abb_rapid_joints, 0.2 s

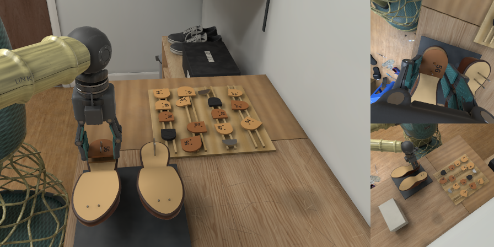R joints 139 63 55 134 -69 -83 -36, 503 -261 138, 0 0 -100, 99 17 0, 56. Torso joints 442. Base. Camera 694 -889 655, -1 82 -58, 100 3 3
MoveAbsJ [138.8,63.1,54.7,134.3,-68.6,-83.5,-36.4], vmax, fine, tool0;
g_MoveTo 55.8;
Set_torso [442.0];
Set_base [0.0,0.0,0.0];

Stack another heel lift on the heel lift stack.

MoveAbsJ [138.2,63.2,54.0,134.6,-69.7,-82.7,-36.3], vmax, fine, tool0;
g_MoveTo 45.9;
